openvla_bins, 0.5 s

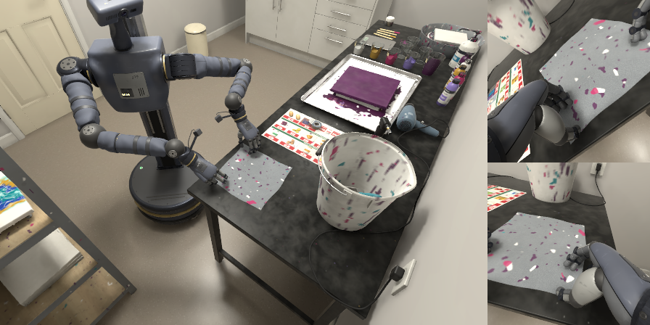R -101 54 1127, 38 36 85, 72 47 -51, 40, tips 16 20 124, 24 75 125, 6 75 125, -10 40 66, -22 40 60. L 11 -65 1234, -4 67 74, -71 -54 45, 40, tips 15 -19 124, 21 -74 125, 4 -74 125, -13 -75 122, -27 -77 109. Camera 898, 0 -66 -75

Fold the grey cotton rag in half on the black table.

130 129 127 126 130 126 68 128 134 128 128 121 128 128 123 128 128 128 128 128 128 128 130 129 128 120 137 129 68 128 123 128 128 136 128 128 135 128 128 135 128 128 134 128
